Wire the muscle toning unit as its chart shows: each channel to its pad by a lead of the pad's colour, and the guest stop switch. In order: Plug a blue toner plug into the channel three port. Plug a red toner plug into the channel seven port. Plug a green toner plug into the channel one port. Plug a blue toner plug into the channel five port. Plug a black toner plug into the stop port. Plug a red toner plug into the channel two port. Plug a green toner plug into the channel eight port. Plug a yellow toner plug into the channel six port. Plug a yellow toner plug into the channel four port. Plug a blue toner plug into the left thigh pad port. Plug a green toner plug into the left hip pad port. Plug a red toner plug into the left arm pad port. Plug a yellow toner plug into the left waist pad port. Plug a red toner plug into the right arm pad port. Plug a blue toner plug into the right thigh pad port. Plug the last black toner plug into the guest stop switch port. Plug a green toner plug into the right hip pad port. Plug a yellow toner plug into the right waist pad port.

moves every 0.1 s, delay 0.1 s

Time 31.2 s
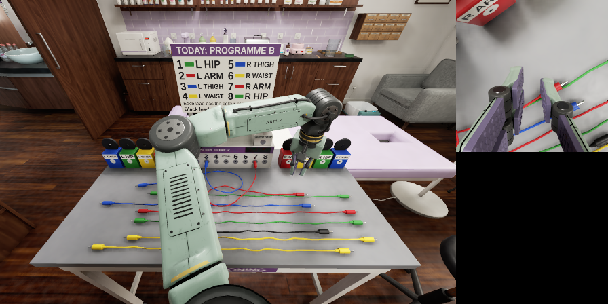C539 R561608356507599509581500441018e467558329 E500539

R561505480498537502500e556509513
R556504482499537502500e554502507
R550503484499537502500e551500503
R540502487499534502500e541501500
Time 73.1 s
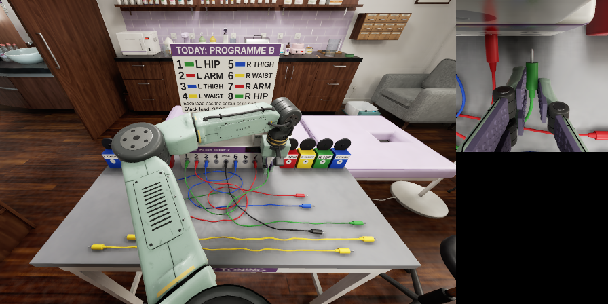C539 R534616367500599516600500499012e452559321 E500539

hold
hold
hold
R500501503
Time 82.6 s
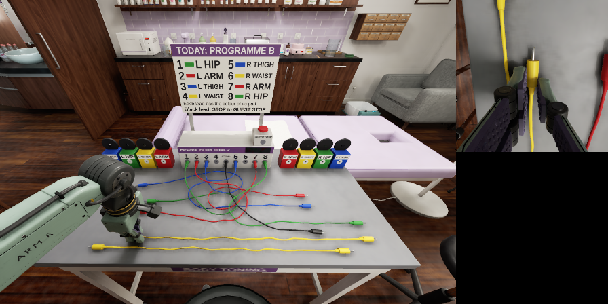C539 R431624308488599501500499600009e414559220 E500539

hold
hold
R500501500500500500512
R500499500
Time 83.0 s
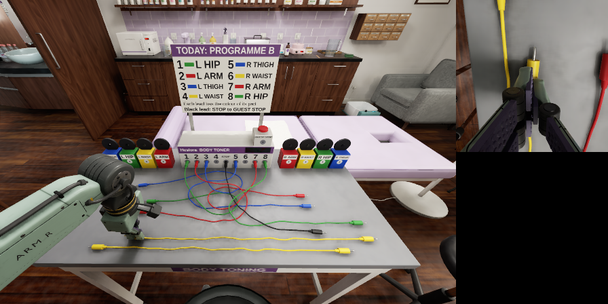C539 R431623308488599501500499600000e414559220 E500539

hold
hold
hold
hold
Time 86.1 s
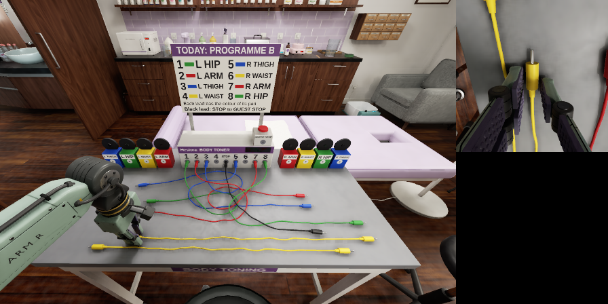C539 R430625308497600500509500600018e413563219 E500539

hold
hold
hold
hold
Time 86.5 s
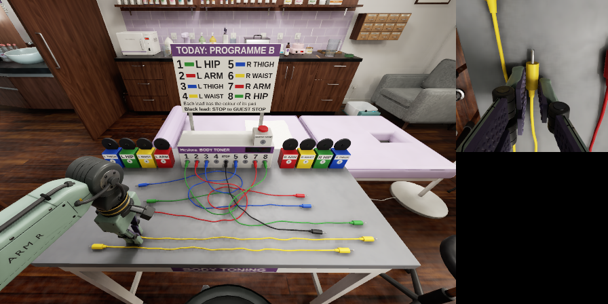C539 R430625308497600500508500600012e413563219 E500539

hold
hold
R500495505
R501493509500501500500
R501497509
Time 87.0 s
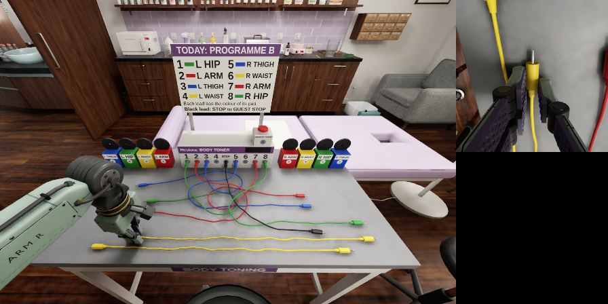C539 R430623309497600500509500600012e413563221 E500539

R501504507500501499514
R500505503500501499506
R500503501
hold
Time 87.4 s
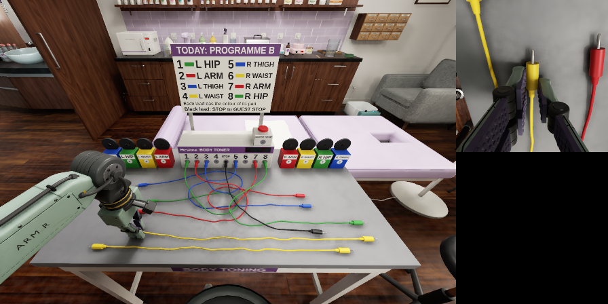C539 R430624311498600500510500599012e412564223 E500539

hold
hold
hold
hold
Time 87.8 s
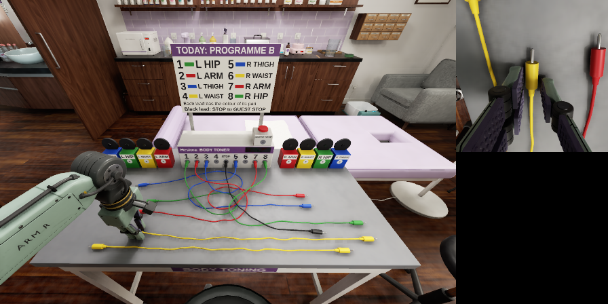C539 R430625311498600500510500599018e412564223 E500539

hold
R500492500501500503500
R501484500501500506500
R501476500501500507500
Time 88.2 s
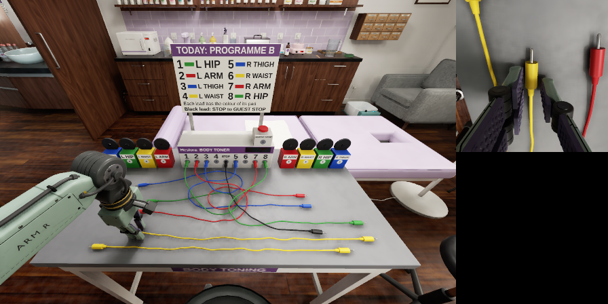C539 R431623311496600500510500599018e412563223 E500539

R501473500501500507500e506478501
R501475500501500507500e507478501
R501481500500500506500
R500490500
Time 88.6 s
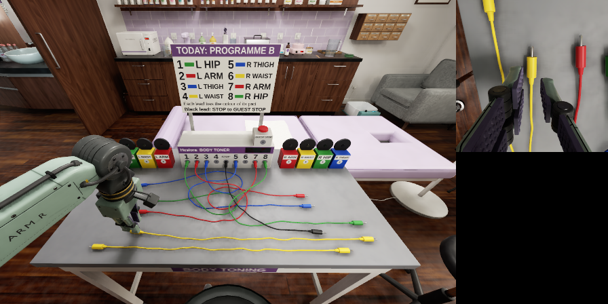C539 R431612311484599502510500599018e415553224 E500539

R500496500500500501500
R500500500
hold
hold
hold
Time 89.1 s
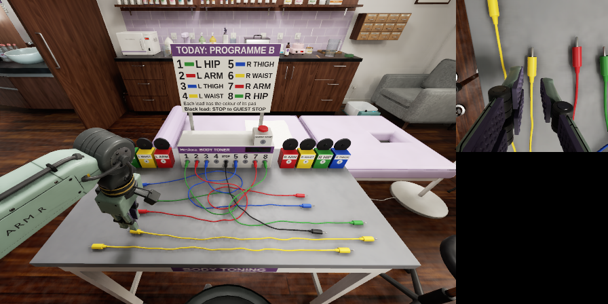C539 R431610311482598502510500599018e415552224 E500539

R500510500
R499520500500501500500
R499527500
R500529500500501500500
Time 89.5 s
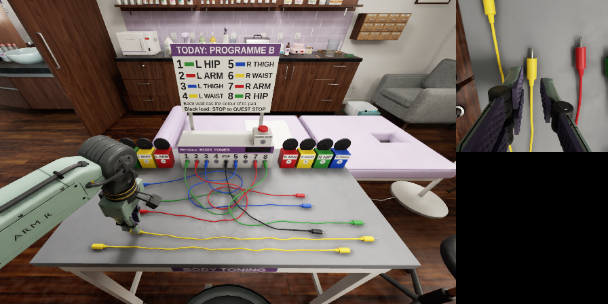C539 R431617311483598502511500599018e414556224 E500539

R500524501e496510501
R500516500500501500500e499503501
R500508500e499502499
Re500501501
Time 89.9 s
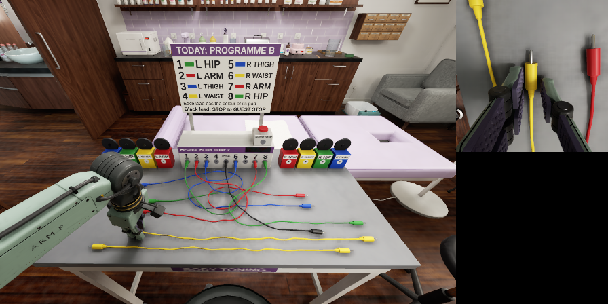C539 R431625311483598502512500599018e413559224 E500539

hold
R500501500500500500482
hold
hold
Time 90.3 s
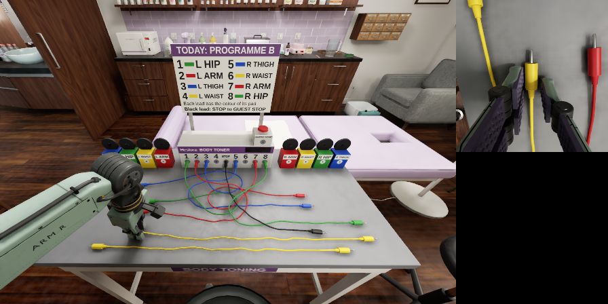C539 R431625311483598502512500599014e413558225 E500539

hold
hold
hold
hold
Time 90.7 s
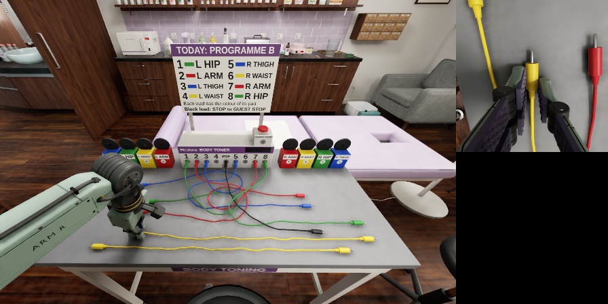C539 R431625311483598502512500599012e413558225 E500539

hold
R500490502501501500500
R501478505501504500500
R505468514500513500500
R509463526499522500500
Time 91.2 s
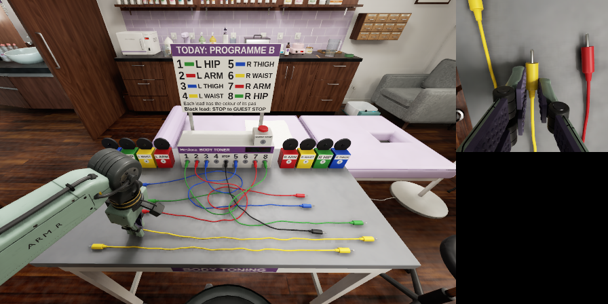C539 R431620312483598503515500599012e413557224 E500539

R514464540499527500500e496489537
R518467550500529500500e497489548
R525473554500529500500e499491554
R533478553500529500500e502493556
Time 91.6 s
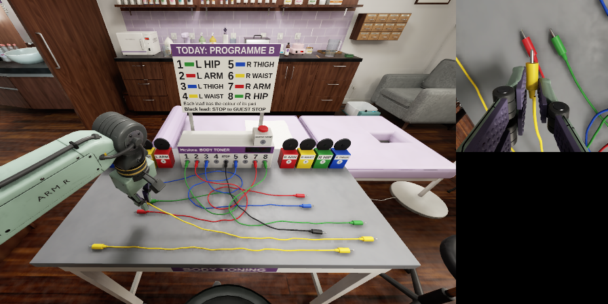C539 R437604330485599508553501585012e412552245 E500539

R544485546501529500500e504497554
R552492537501529500500e507499550
R559498527501529500500e509501546
R563503520500529499500e511503545
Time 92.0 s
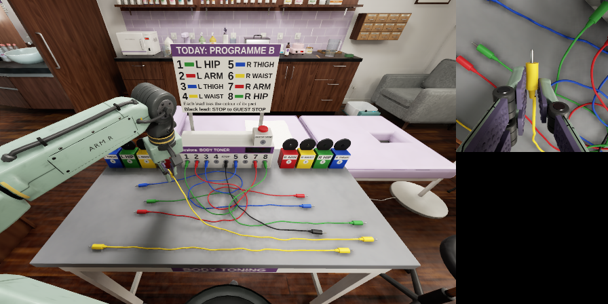C539 R453599347490599513580501560012e414551262 E500539

R564506513500528499500e512504542
R564508510500528499500e514505542
R566510510501526499500e519504544
R563511511500521499500e523504545
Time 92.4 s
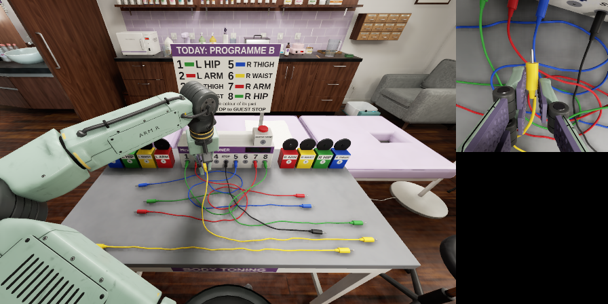C539 R481601354496599516598501521012e419552281 E500539

R561514513500512500500e529501546
R556518517e532501545
R544522520e529505538
R529525522e521510528
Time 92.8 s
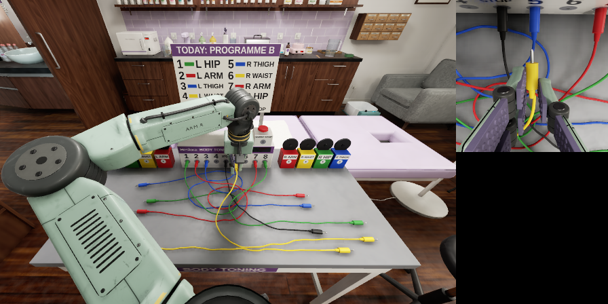C539 R509608361499599516600501501012e434553305 E500539

R514522519e512511517
R504517515501500499500e505510509
R499509508e500505502
hold
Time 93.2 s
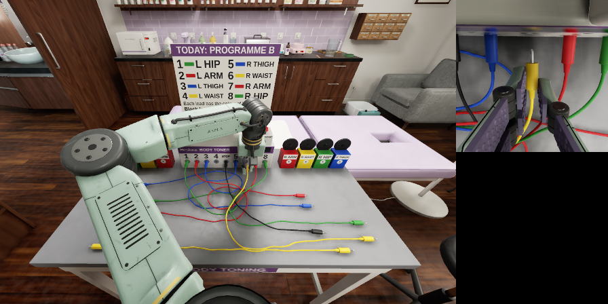C539 R514616368499599516600500501012e438557310 E500539

R499500500
hold
hold
hold
R500500503
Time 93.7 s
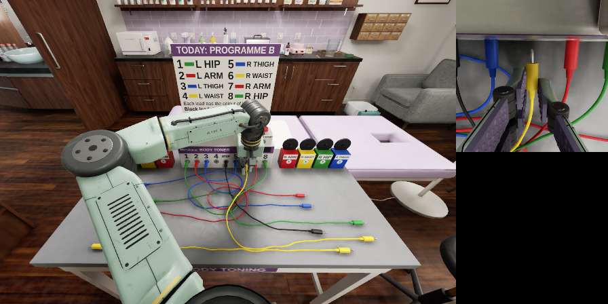C539 R514616368500599517600500501012e438556310 E500539

R500500506
R500500509
R500500511
R500501514
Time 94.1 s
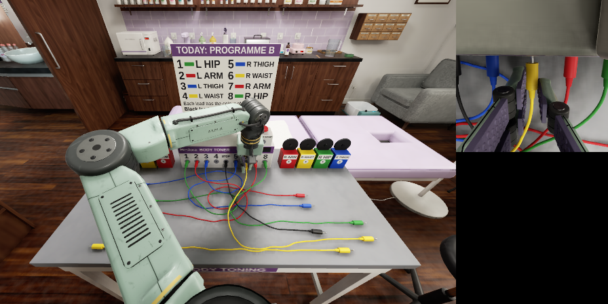C539 R514616371500599516600500501012e439557311 E500539

R500501516
R500501512
R500501508
hold
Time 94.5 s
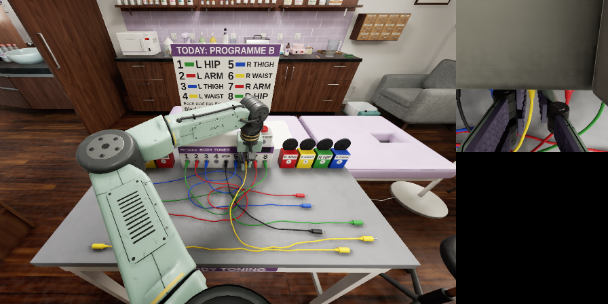C539 R514616374499599515600500501012e441558314 E500539

hold
R500500502
R500500499
R500500498
hold
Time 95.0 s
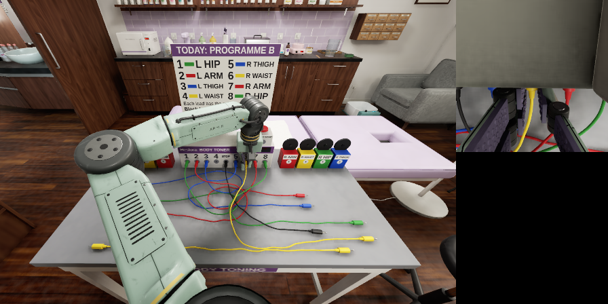C539 R514616374500599516600500501012e440558312 E500539

hold
R500500499500500500515
R500500499500500500506
hold
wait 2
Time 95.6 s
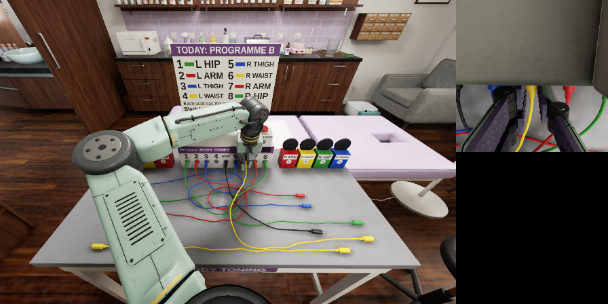C539 R514616374500599517600500501013e440558312 E500539

hold
R500495497e500494498
R501487492e500490496
R507480483e500488495
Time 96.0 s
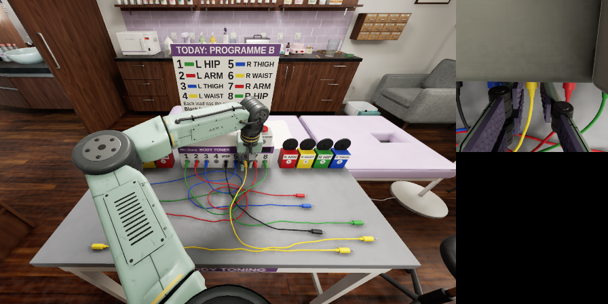C539 R514615373500599517600500501018e440556311 E500539

R515479473499501500500e501486495
R524483463499507500500e504487497
R533489455498518500500e506493502
R539495451497527500500e509500508
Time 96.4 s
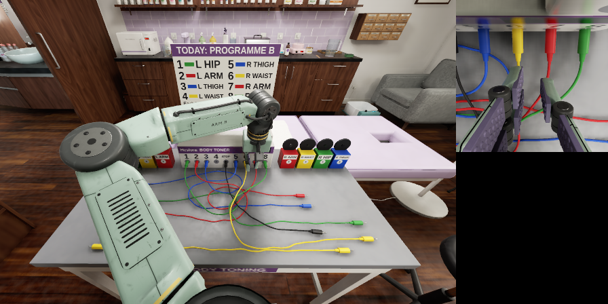C539 R522607360501599516600500494018e441551310 E500539

R542500450497531501500e515503514
R541503451497532501500e519505517
R543504449497534501500e525505520
R543504450497534501500e530505522
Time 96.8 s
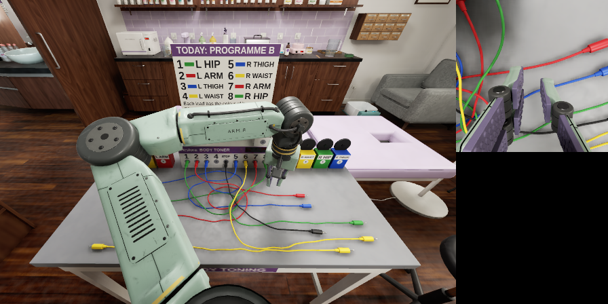C539 R539607339506599511587501451018e449552317 E500539

R542504451497533502500e536504523
R542504451497533502500e542503523
R542504450497533502500e548502522
R540503453498533502500e550503520
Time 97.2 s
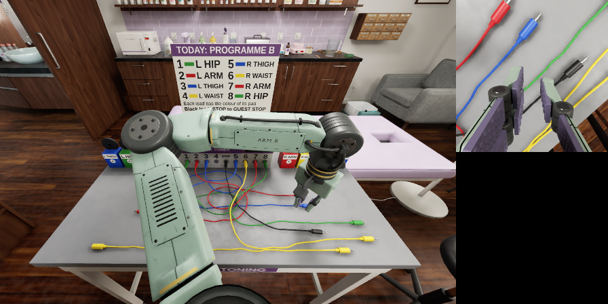C539 R557609318506600505554501416018e466553326 E500539

R535503459499533502500e549504516
R528503467499530502500e542506512
R521502476499525502500e533503507
R513501485499517501500
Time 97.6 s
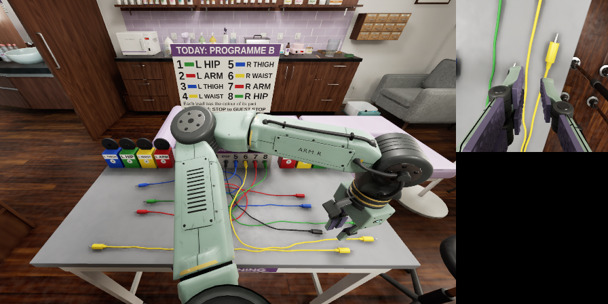C539 R571610302504600501511501401018e485554332 E500539

R505500493
hold
R500500500
hold
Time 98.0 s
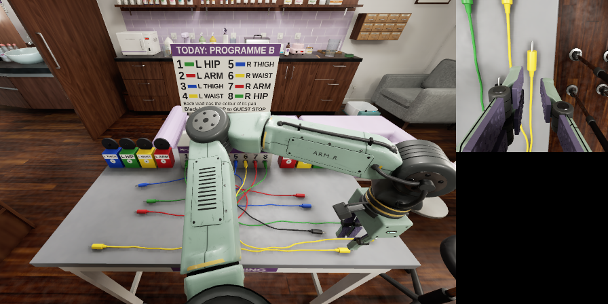C539 R573610299503600500501500400018e487554332 E500539

R501505501500501500500
R500515501
R500523500500501500500
R500529500500501499500
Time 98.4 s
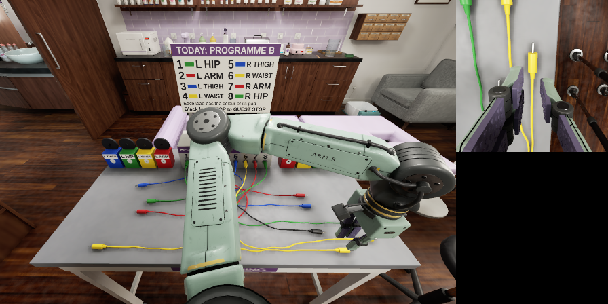C539 R573614300503600500500500400018e487557333 E500539

R501526500
R500519500
R500511500e502502500
hold
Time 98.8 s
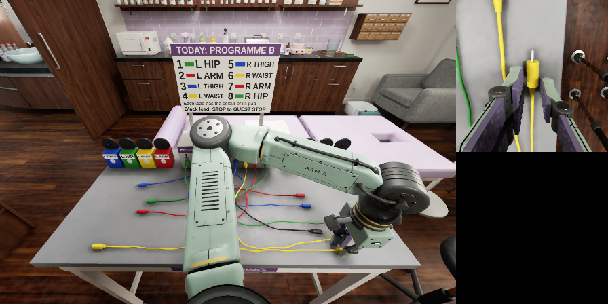C539 R574624300504600500499500400018e487562334 E500539

R500501500
hold
R500500500499500500482
hold
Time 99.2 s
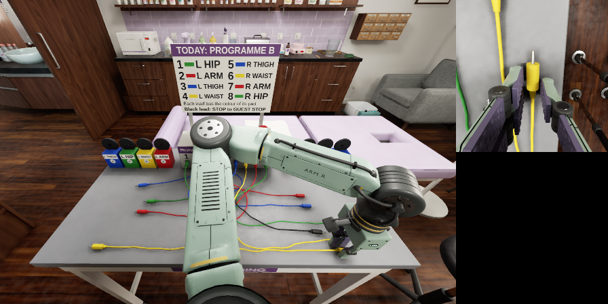C539 R574625300504600500499500400018e487562334 E500539

hold
hold
hold
hold
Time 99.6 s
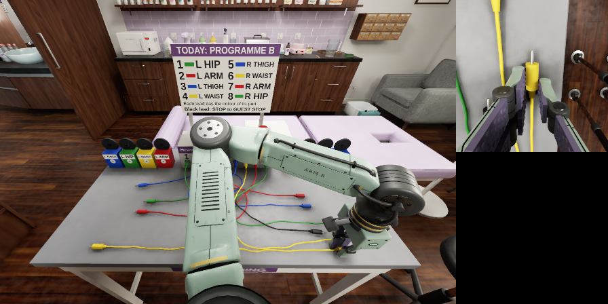C539 R573625300504600499499499400012e487562334 E500539

hold
hold
R500489501500499500500
R499478505500496500500
R495469516501487500500
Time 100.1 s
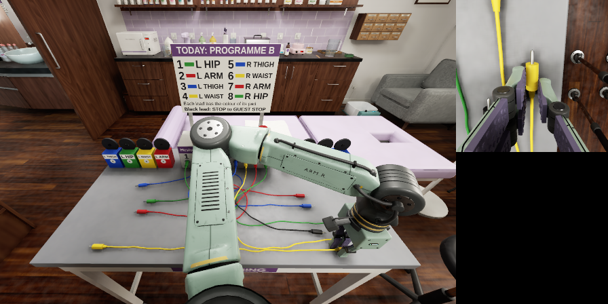C539 R573623300504600499499499400012e487561334 E500539

R492466528500479501500e482478491
R488467541500474501500
R485470551500472500500
R481475556500472500500
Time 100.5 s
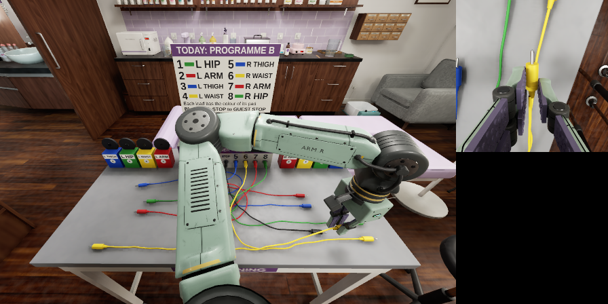C539 R570609311503600501526500403012e480554331 E500539

R477479557500472501500e475491490
R469484553501472501500e473489487
R460488550501471501500e467491485
R451493541501471500500e462495482
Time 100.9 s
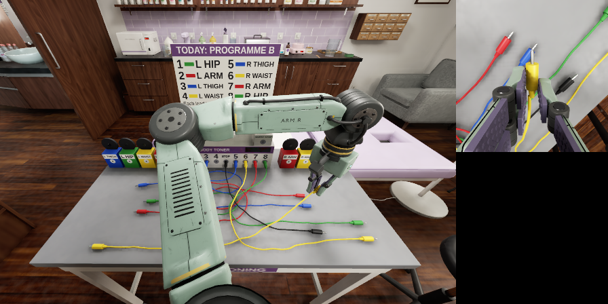C539 R558599337503600502567499426012e465550325 E500539

R444498534500471500500e457497478
R440503524500472501500e456500475
R437505518500472501500e456501472
R437507514500472501500e458501469
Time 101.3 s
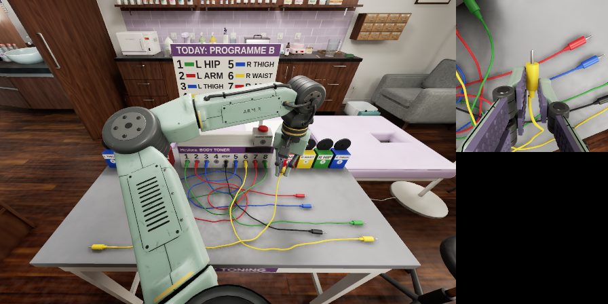C539 R534599349502600502591499460012e447549314 E500539

R436508513500473501500e461501467
R436509513500477501500e464504467
R437510514500483501500e468508470
R441514517500491501500e474513476
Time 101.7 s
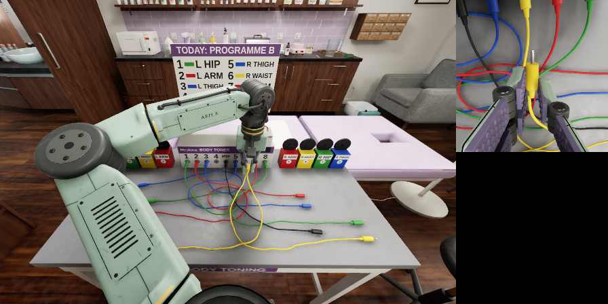C539 R510602354501600503600500492012e434551303 E500539

R444518521e479516481
R458523523e488517492
R473524523e495515501
R487522519e500512506
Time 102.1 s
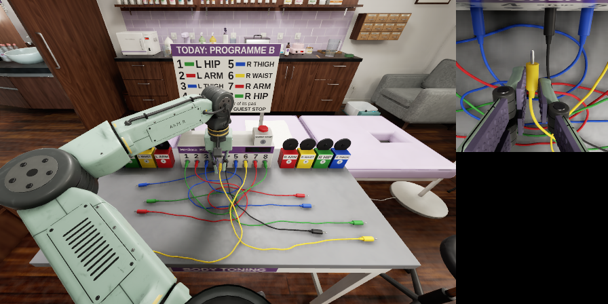C539 R488609362500600503600500500012e425557296 E500539

R496516514e502509507
R501509508e502505505
R502502503500500500500e501501502
Re501499501
